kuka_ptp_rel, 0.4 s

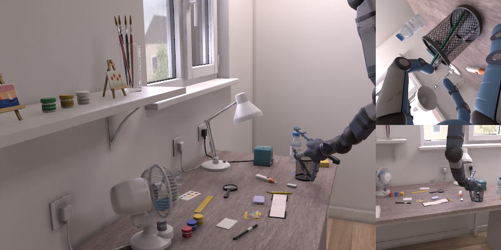R joints -24 -25 73 7 18 -92, 284 87 123, 88 27 -39, -34 94 -11, 30, tips 0 -23 133, 114 0 129, 0 23 133, -114 0 129. Torso joints 647. Base. Camera -1269 662 599, 98 -5 -20, -6 -100 -3

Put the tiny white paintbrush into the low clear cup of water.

PTP_REL {A1 -0.22, A2 -2.22, A3 7.84, A4 -5.11, A5 -11.52, A6 7.76}
GRIP(56.0)
SET_thumb({thumb_x 0.0, thumb_y -13.6, thumb_z 6.0})
SET_middle({middle_x 0.0, middle_y 13.9, middle_z 6.0})
